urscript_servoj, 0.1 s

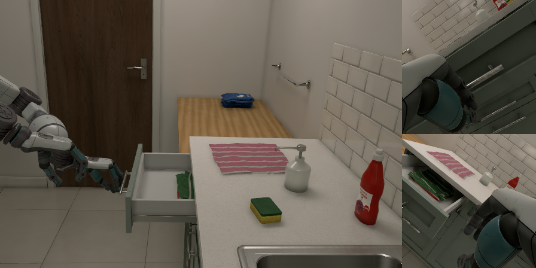R joints 88 80 -90 134 23 -52 74, 593 -308 992, 25 2 -97, 96 8 25, 37, tips 21 29 153, 30 87 155, 5 87 155. L joints 63 34 -81 101 -19 -57 87, 731 7 781, 48 -9 -88, -86 14 -48, 0, tips 21 -50 153, 30 -64 154, 6 -61 153. Torso joints 509. Base. Camera 721 -1386 1503, 23 91 -33, 97 -23 5
servoj([1.5431, 1.4034, -1.5682, 2.3397, 0.4032, -0.9115, 1.2862]) # right
rq_move(175) # right
set_thumb([0.021, 0.029, 0.153]) # right
set_index([0.030, 0.087, 0.155]) # right
set_middle([0.005, 0.087, 0.155]) # right
servoj([1.0942, 0.5934, -1.4197, 1.7564, -0.3249, -0.9882, 1.5203]) # left
rq_move(255) # left
set_thumb([0.021, -0.050, 0.153]) # left
set_index([0.030, -0.064, 0.154]) # left
set_middle([0.006, -0.061, 0.153]) # left
set_torso([0.509])
set_base([0.000, 0.000, 0.0000])

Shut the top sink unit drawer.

servoj([1.5437, 1.4033, -1.5679, 2.3391, 0.4046, -0.9106, 1.2854]) # right
rq_move(174) # right
set_middle([0.005, 0.087, 0.154]) # right
servoj([1.1204, 0.5648, -1.4135, 1.6948, -0.2984, -0.9529, 1.5087]) # left
set_thumb([0.022, -0.053, 0.152]) # left
set_index([0.030, -0.062, 0.154]) # left
set_middle([0.005, -0.063, 0.154]) # left
